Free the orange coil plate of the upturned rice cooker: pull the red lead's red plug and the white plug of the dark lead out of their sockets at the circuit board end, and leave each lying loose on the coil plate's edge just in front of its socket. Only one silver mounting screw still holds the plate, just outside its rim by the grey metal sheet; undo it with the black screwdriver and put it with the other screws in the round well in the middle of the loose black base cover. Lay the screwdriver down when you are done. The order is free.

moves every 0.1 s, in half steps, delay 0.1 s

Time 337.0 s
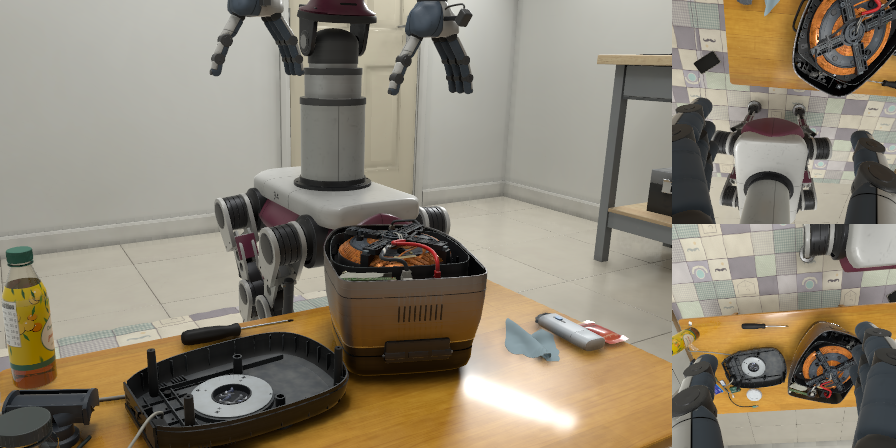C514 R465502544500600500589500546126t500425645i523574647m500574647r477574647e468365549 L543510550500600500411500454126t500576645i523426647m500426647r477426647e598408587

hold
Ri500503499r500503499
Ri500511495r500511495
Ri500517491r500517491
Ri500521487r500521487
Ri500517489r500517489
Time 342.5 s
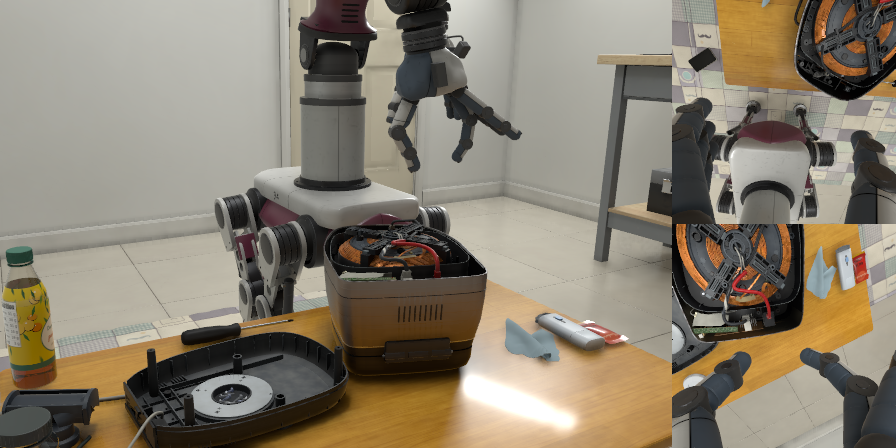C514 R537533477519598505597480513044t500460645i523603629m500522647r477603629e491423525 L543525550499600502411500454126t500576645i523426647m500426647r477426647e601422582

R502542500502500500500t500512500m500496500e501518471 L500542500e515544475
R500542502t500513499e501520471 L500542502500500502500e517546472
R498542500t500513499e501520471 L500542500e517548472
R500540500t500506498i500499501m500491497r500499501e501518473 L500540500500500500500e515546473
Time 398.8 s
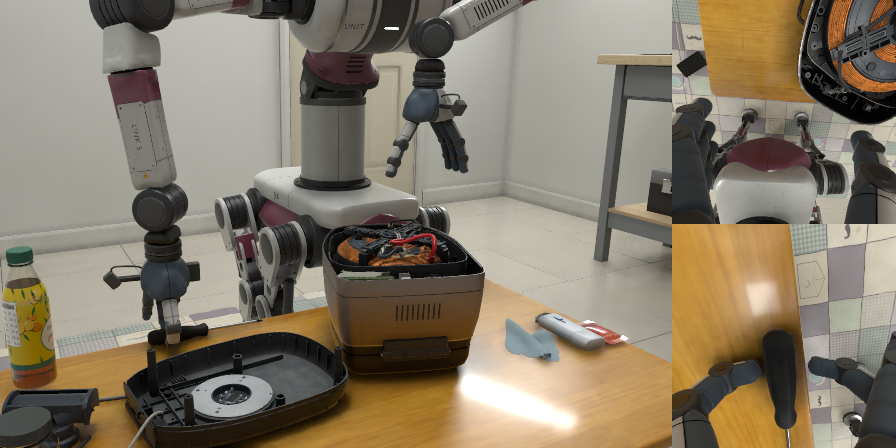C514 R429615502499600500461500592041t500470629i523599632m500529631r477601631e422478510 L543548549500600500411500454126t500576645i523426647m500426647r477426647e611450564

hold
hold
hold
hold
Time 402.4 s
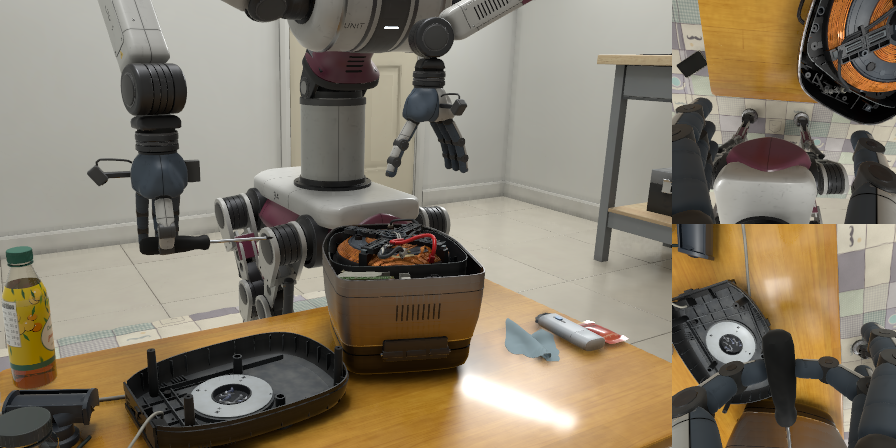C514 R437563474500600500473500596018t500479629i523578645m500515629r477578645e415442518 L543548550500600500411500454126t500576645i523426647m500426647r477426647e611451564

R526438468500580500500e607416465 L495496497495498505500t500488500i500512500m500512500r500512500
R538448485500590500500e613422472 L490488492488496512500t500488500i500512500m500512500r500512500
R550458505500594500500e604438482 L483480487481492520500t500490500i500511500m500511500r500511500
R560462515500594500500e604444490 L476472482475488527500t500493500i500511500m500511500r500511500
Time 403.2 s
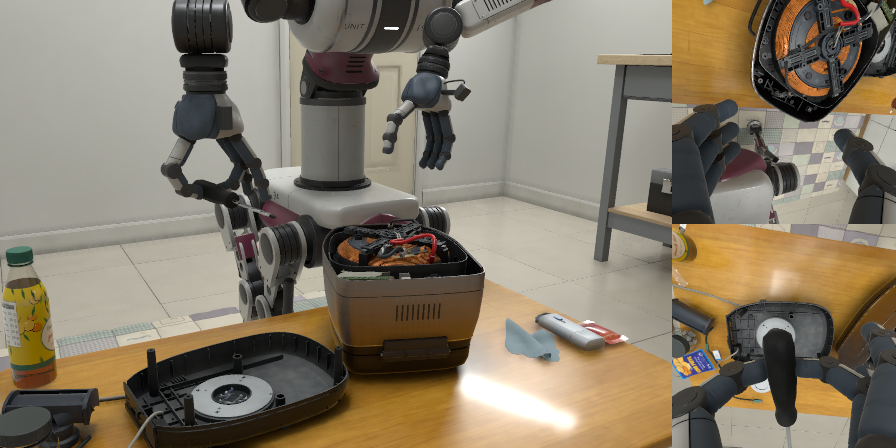C514 R458544475500600501587500549018t500479629i523578645m500515629r477578645e460416513 L535539543472591469424460450088t500557646i523452647m500452647r477452647e623454570

R565466522500594500500e606472522 L472472481470488532500t500491499i500511500m500511500r500511500
R565468520502594500500e609478528 L471474479470486532500t500491500i500512500m500512500r500512500
R565466520502594498500e608484534 L471474479470486532500t500490500i500512500m500512500r500512500
R565464520500594498500e608490540 L471472479470488532500t500490500i500510500m500510500r500510500
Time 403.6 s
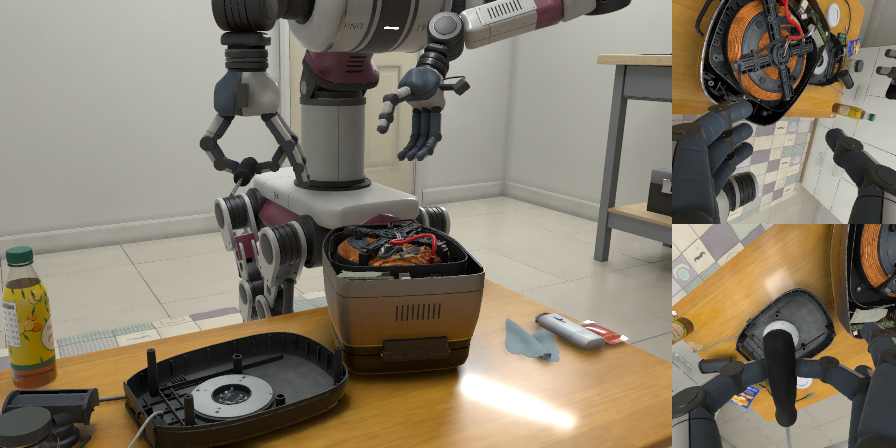C514 R472537480500600501598500482018t500479629i523578645m500515629r477578645e484411520 L528533538457574447441433455065t500548645i523465647m500465647r477465647e629468575

R565466520500594500500e609494548 L472474481470488532500t500490500i500506500m500506500r500505500
R565466518500594500500e604502551 L470474479468488533500t500489500r500503500
R565468520500594500500e599504558 L470474479467486531500t500488500
R561470519500588500500e589510558 L470474479469486530500t500497499i500503499m500503499r500504499
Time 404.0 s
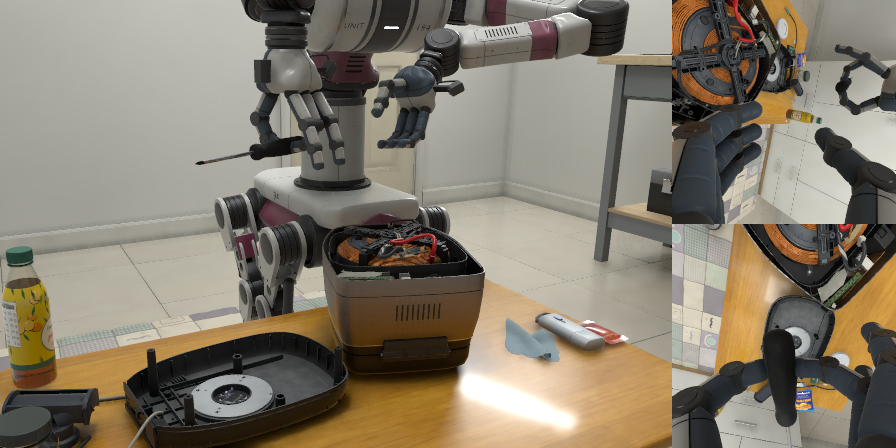C514 R486530484500600500564500423018t500479629i523578645m500515629r477578645e506411532 L522527533449549429462413468048t500536645i523471647m500471647r477471647e630488579

R539478513502556498500e556510538 L470474479470488532500t500487497i500508498m500508498r500509498
R515492505502522498500e519504513 L472476481471488530500t500497499i500502499m500502499r500502499
L481486487479492520500t500487497i500505499m500505499r500504499
Lt500500501i500496501m500496501r500496501
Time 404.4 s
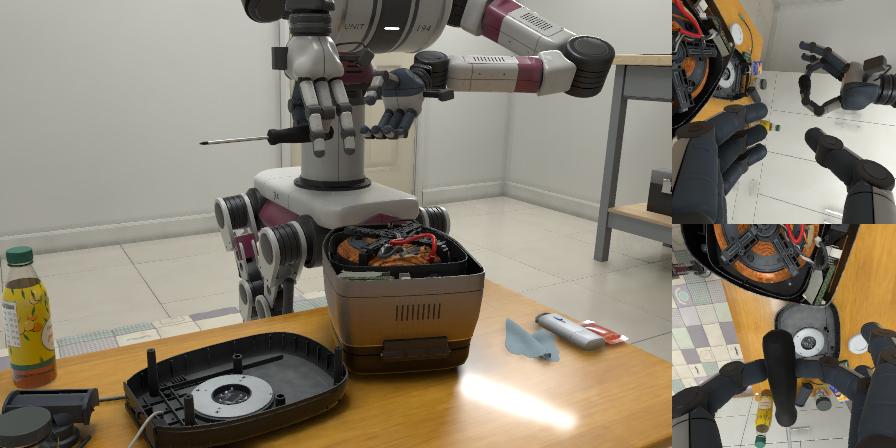C514 R491527486501600500542500409018t500479629i523578645m500515629r477578645e513412537 L517521529448524418482403483035t500528644i523476646m500476646r477476646e626505584

L500500500r500496501
Rt500517487m500479490
hold
R500500500
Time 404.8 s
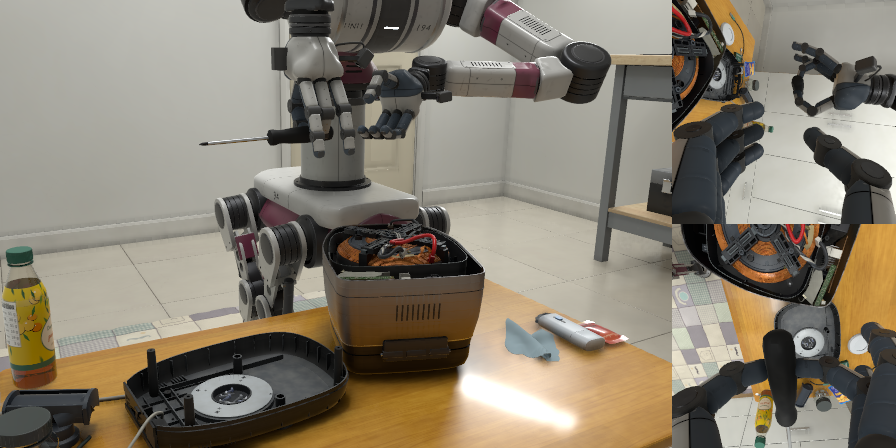C514 R491527486501600500542500409018t500479628i523578645m500516630r477578645e513412536 L517521529448523418482403484039t500529645i523472647m500472647r477472647e626505585

R505508505500498500500
R514522511500496500500e495500495
R523534516500494500500t500515489m500477487e486498489
R529540515500490500500e471496479
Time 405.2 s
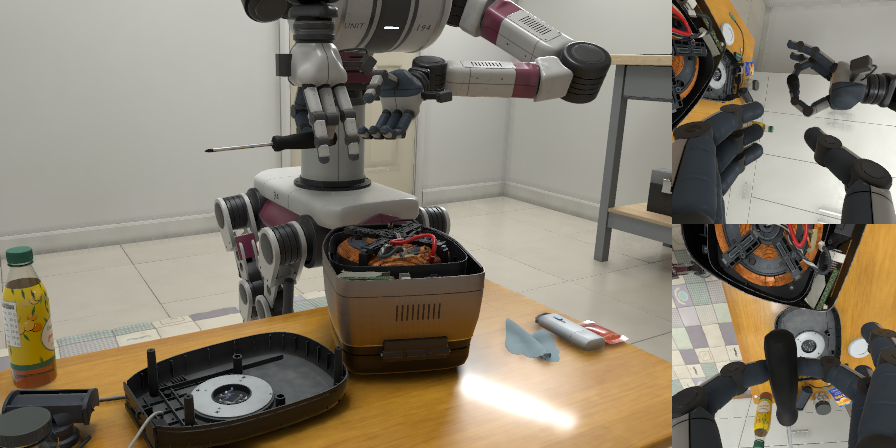C514 R494532488501600500545500410018t500480628i523578645m500516631r477578645e512412535 L517521529448523418482403484039t500529645i523472647m500472647r477472647e626505585

R532540506500490500500e457494470
R528530497500492500500e448494465
R522520490500494500500e446500464
R520514486500494500500e444500466
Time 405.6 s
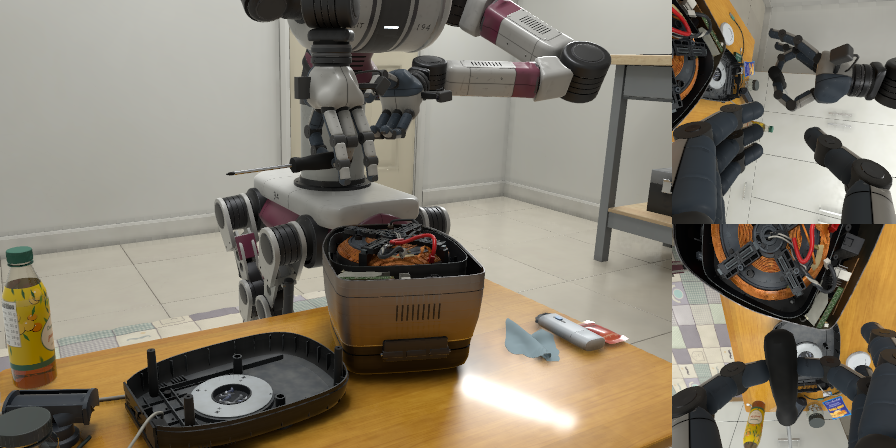C514 R499538488500600501550501413018t500480627i523578645m500516631r477578645e502412528 L517521529448523418482403484039t500529645i523472647m500472647r477472647e626505585

R517510482e445502468
R514506479e443504468
R513506473500498498500e444512466
R516506456e446522462
